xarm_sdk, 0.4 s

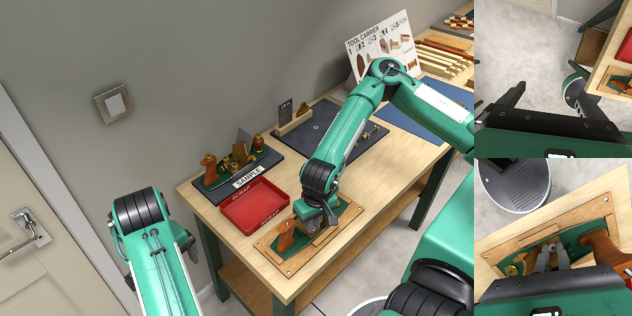R 409 115 55, 0 0 -100, 33 94 0, 17. L 463 528 259, 0 0 -100, 0 -100 0, 110. Base. Camera 90 627 894, 56 -46 -69, -69 -72 -9
right.set_servo_cartesian([409.2, 115.5, 54.6, 179.9, 0.1, 160.7])
right.set_gripper_position(129)
left.set_servo_cartesian([463.1, 527.7, 259.5, 179.9, 0.1, 0.1])
left.set_gripper_position(850)
base.move(0.0, 0.0, 0.0)

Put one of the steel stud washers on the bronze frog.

right.set_servo_cartesian([409.2, 114.7, 41.1, 180.0, 0.1, 160.7])
right.set_gripper_position(0)
left.set_servo_cartesian([463.2, 527.7, 259.4, 180.0, 0.1, 0.0])
base.move(-0.1, 0.1, 0.0)
